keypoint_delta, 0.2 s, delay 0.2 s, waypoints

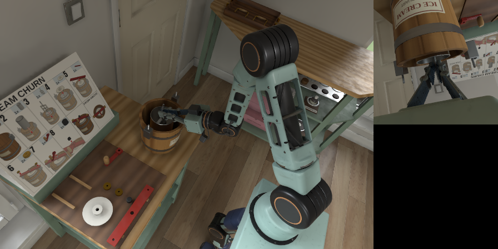R 33 758 638, -79 44 43, -48 1 -88, 9. Base. Camera 1749, 12 78 61, 99 -16 0

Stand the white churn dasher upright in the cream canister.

R500506501495501489504501504 B500500500
